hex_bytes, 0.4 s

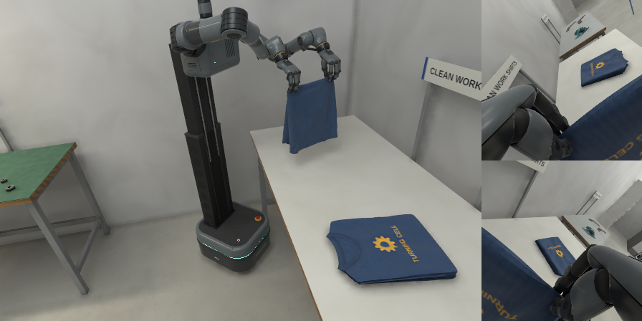R 204 420 1326, 4 100 -8, 46 -9 -89, 3, tips 17 34 124, 24 53 126, 6 53 125, -13 48 121. L 393 417 1418, 4 100 -8, -45 9 89, 5, tips 15 -32 124, 24 -54 126, 6 -54 125, -13 -49 122. Base. Camera 1655, -5 51 86, 99 11 0

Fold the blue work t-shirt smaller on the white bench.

5EE8A080D7F982A69AFFF800800800800800800800800800800800800A258827E980A7DD69BFFF800800800800800800800800800800800800800800800
